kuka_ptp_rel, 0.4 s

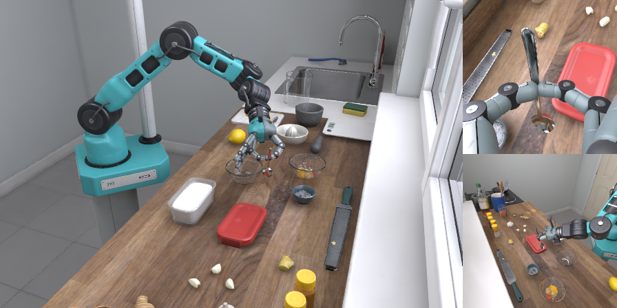R joints -57 44 83 57 15 134, 547 362 166, 82 -22 -53, -32 -94 -10, 0, tips 0 -8 107, 19 83 111, 0 4 109, -19 81 112. Camera 1345 -89 674, -81 35 -47, 40 92 -1

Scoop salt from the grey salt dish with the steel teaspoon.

PTP_REL {A1 0.21, A2 8.48, A3 -19.65, A4 -4.14, A5 5.21, A6 -9.30}
